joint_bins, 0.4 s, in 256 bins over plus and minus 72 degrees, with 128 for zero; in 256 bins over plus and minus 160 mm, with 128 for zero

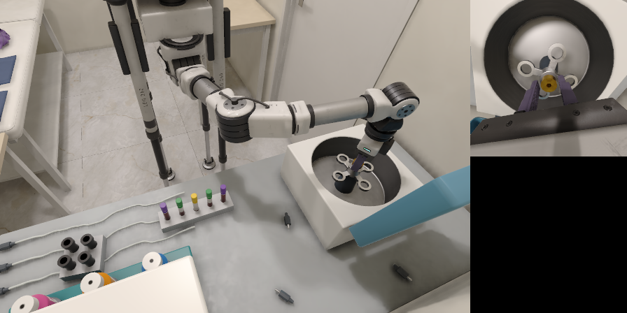R joints -2 100 -84 75 -82 98 -135, 705 385 185, 0 0 -100, -53 85 0, 37. Torso joints 590. Base. Camera 1017 -130 775, -59 24 -77, 35 94 3

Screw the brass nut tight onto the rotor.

128 128 128 128 128 128 127 42 128 128 128 128
